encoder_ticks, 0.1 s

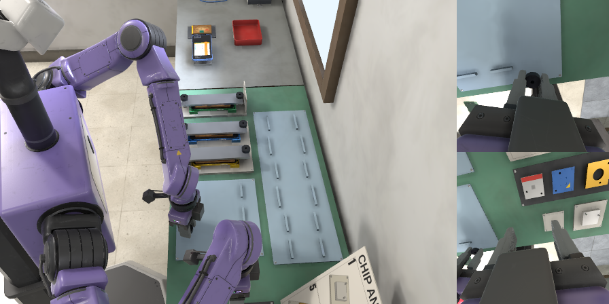R joints 155 96 36 133 -40 -128 102, 353 -347 981, 0 0 -100, -28 -96 0, 63. L joints 125 -11 61 106 -43 -60 74, 310 -104 882, 1 0 -100, -61 -79 0, 25. Torso joints 725. Base. Camera 213 -705 1879, 22 62 -76, 94 -34 0
3815,3144,2460,3564,1589,589,3214,63,3467,1929,2737,3249,1561,1368,2891,25,725,0,0,2048

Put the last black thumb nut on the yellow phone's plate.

3815,3141,2459,3564,1589,592,3214,63,3562,2021,2702,3342,1617,1397,3033,17,725,0,0,2048
